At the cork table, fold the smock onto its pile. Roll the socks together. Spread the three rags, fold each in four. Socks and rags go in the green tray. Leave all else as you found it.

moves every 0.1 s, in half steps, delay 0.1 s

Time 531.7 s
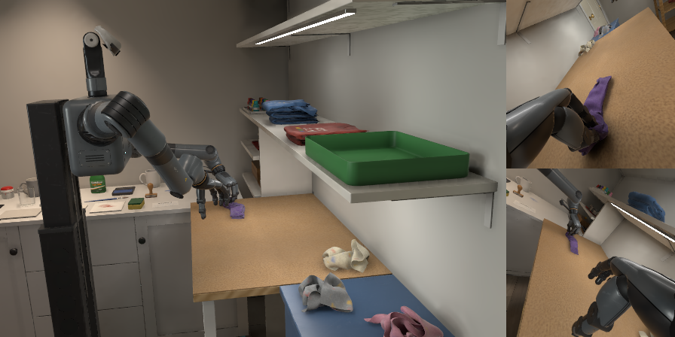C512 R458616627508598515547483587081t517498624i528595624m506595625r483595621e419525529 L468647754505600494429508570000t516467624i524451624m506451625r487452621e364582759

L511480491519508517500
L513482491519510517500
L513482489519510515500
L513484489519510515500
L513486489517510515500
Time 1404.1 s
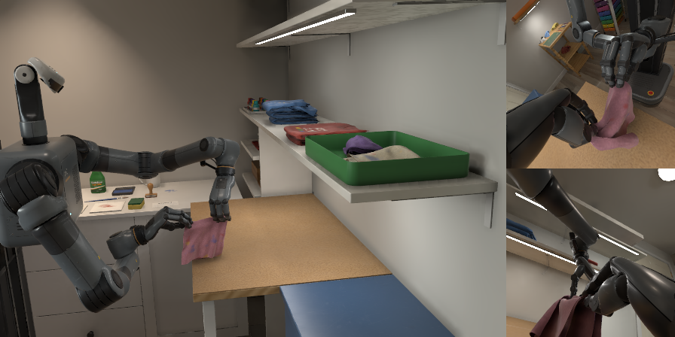C512 R440621607593527526532407481000t514539623i524550625m506552627r487548621e398629511 L467619612507597523523476594000t519456621i525442623m506448625r487450621e397584664

R500470534482492497500 L500472536492508501500
R499474538484490497500 L499476540494508504500
R497482542484492497500 L499484544494508504500
R497490542486494497500 L499490546494506502500
R497496538490494499500 L497496542496504502500
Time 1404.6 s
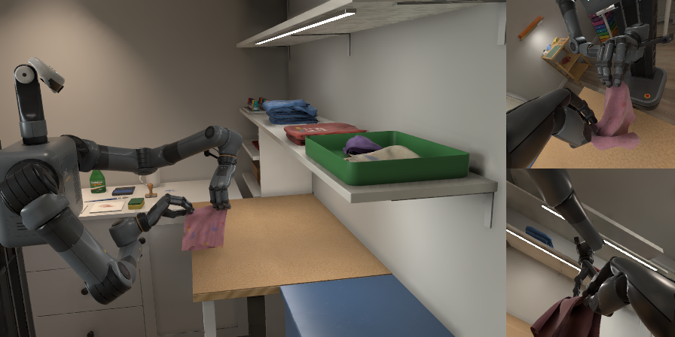C512 R440613618592529528530404501000t514539623i524550625m506552627r487548621e402626516 L467611623506599515532484593000t519456621i525442623m506448625r487450621e395581667

R496496534492494499500e508490523 L496498534498504502500
R496498524 L496500524
R499500514496498500500 L499500516
R499498508
L500498502
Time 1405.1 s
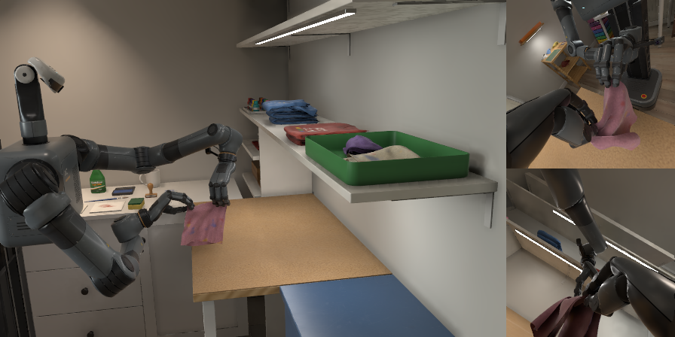C512 R440613626591530529529405507000t514539623i524550625m506552627r487548621e403624521 L466611631506599513534486593000t519456621i525442623m506448625r487450621e393581669

hold
hold
hold
hold
hold
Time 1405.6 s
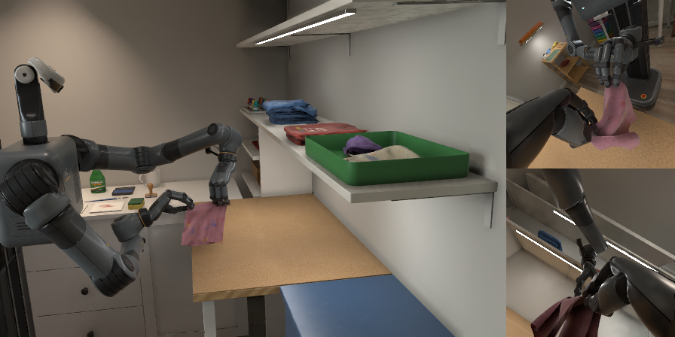C512 R440612626591530530529405507000t514539623i524550625m506552627r487548621e403624521 L466611631505599513534486593000t519456621i525442623m506448625r487450621e393580669

R498500498
hold
hold
hold
hold
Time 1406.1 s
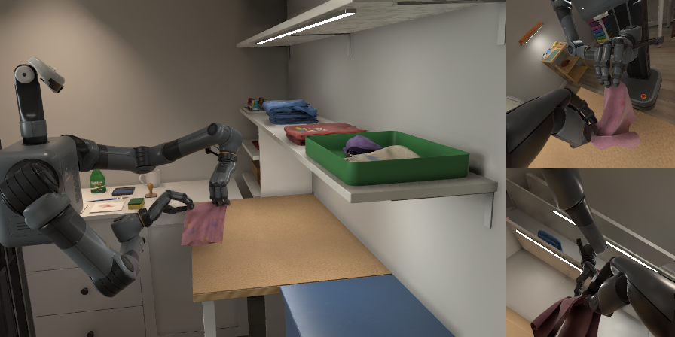C512 R440613626591530530529405507000t514539623i524550625m506552627r487548621e403624521 L466611631505599513534486593000t519456621i525442623m506448625r487450621e393580669

hold
hold
hold
hold
hold
hold
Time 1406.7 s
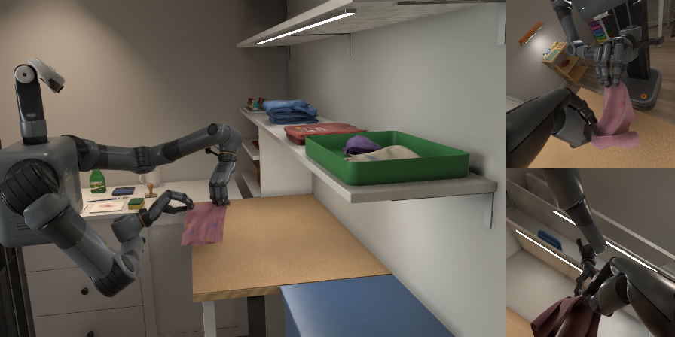C512 R440613626591530530529405507000t514539623i524550625m506552627r487548621e403624521 L466611631505599513534486593000t519456621i525442623m506448625r487450621e393580669

hold
hold
hold
R502502504 L504502504498500500500
R505504510502502500500 L509504509
R511508515502504500500 L513508513500498502500
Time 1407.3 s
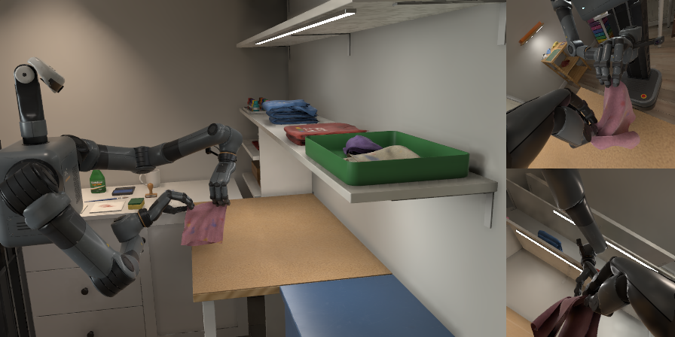C512 R440613626591530530529405507000t514539623i524550625m506552627r487548621e403624522 L466611631505599513534486593000t519456621i525442623m506448625r487450621e393581669

R513514515504506500500 L515514513500496502500
R510526505510506501500e499494522 L512524501502494500500
R507534492514508501500e505492516 L509532489506492498500
R503536480518510503500e505494510 L505536478508490497500
R502534474522510505500e504496506 L502534472508490497500
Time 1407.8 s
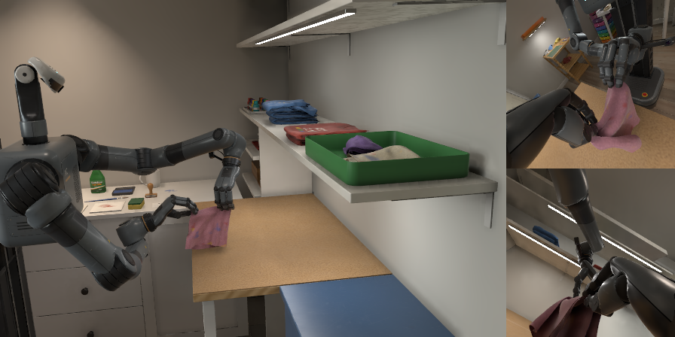C512 R443618628592528527530404498000t514539623i524550625m506552627r487548621e403623527 L470616632504599515530485594000t519456621i525442623m506448625r487450621e395582668

R502532470522510505500e502498502 L500530468508490497500
R500528468522510505500e500500498 L500526466510490497500
R500528466522508505500e494506494 L500526464510492497500
R500526464522508505500 L501526462510492497500
R498524464522508505500 L501524460510492497500
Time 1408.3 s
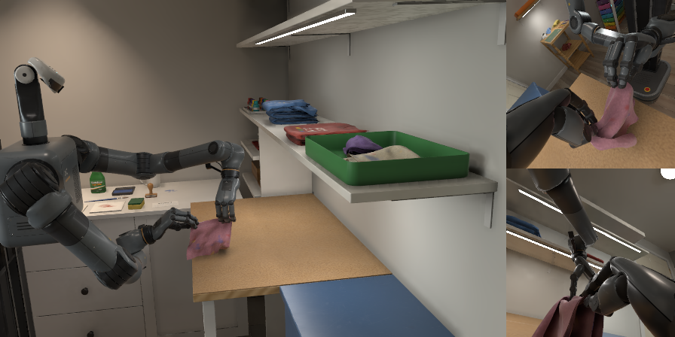C512 R443627620593527525533409476000t514539623i524550625m506552627r487548621e403623527 L470625624505597524520476595000t519456621i525442623m506448625r487450621e395586666

R498524464522508505500 L499522462512492499500
R498524464520508505500e471518484 L499524462512494499500
R498524464518508507500e463522483 L499524462510494497500
R498524464518508507500e461522483 L497522462510494497500
R496524464518508507500 L495522462510494499500
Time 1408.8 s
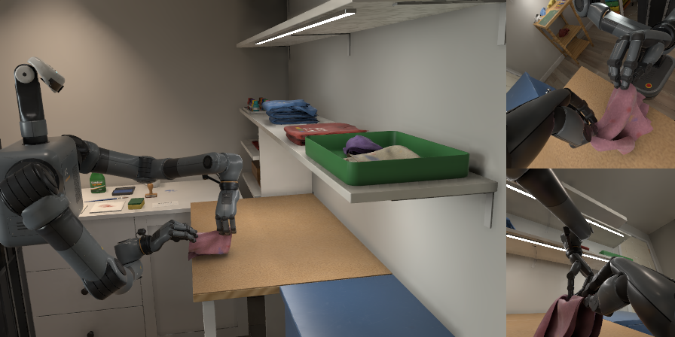C512 R443633611593527524535416458000t514539623i524550625m506552627r487548621e396627523 L470631615505594533514466593000t519456621i525442623m506448625r487450621e398588662

R494522464518508507500 L497522460510496499500
R496522464518508507500e471516482 L497522462510496499500
R496522464516506505500e463518477 L497522462508494499500
R495520462514504503500 L495520460508494499500
R495518462514502503500 L495518460506494498500
